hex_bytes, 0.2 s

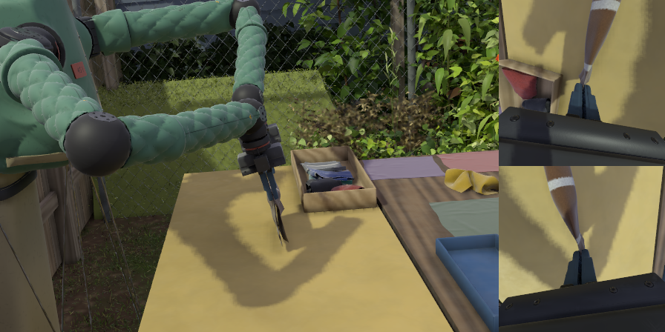R 18 527 1604, 22 98 0, 98 -22 -1, 2. L 17 526 1826, 22 97 0, -97 22 0, 2. Base. Camera 679, -2 27 96, 100 8 0

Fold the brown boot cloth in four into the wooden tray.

7FC80A7F77FB80B802FFF7F87FC7FC800800800FB5800800800
